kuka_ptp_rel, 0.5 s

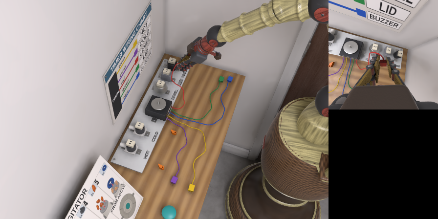R joints 13 -3 42 98 -3 12 -22, 633 -146 191, 50 -13 -86, 14 -96 23, 21. Torso joints 200. Camera 416 908 1385, 15 -55 -82, -96 -27 0

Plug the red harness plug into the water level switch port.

PTP_REL {A1 -2.24, A2 -1.14, A3 6.38, A4 -0.90, A5 7.17, A6 -16.97, A7 4.16}
GRIP(0.2)
